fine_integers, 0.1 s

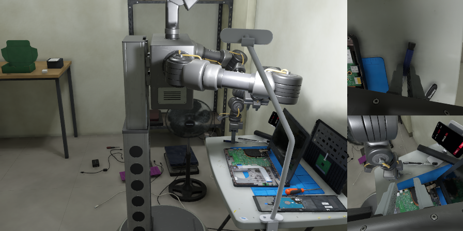R 440 21 263, 5 68 -73, 99 -11 -3, 33. L 392 158 22, 0 0 -100, 27 96 0, 10. Base. Camera 0 -1473 803, 4 93 -36, 100 -4 1
43983,2084,26287,-18952,-16734,-7141,3325,39213,15837,2239,-4234,-31121,75,1011,0,0,0

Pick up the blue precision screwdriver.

43901,2094,26271,-18957,-16731,-7138,3325,39320,15448,4323,-3119,-30995,363,0,0,0,2
